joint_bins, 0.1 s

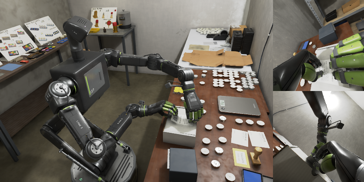R joints 49 22 -80 109 -43 -69 78, 542 25 102, 86 10 -50, 47 22 85, 20, tips 15 29 125, 21 64 125, 4 64 125, -13 64 121, -28 66 109. L joints 82 19 -76 63 86 -61 -14, 622 27 90, 0 0 -100, -58 81 0, 15, tips 15 -32 124, 20 -61 125, 4 -62 125, -13 -62 122, -28 -64 109. Torso joints 287. Base. Camera 724 -755 761, -38 76 -54, 91 40 -8

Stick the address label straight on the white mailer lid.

127 129 128 131 127 126 127 51 128 128 128 128 128 128 128 128 128 128 128 128 128 128 128 128 128 128 128 128 128 128 44 128 128 128 128 128 128 128 128 128 128 128 128 128 128 128 128 128 128 128
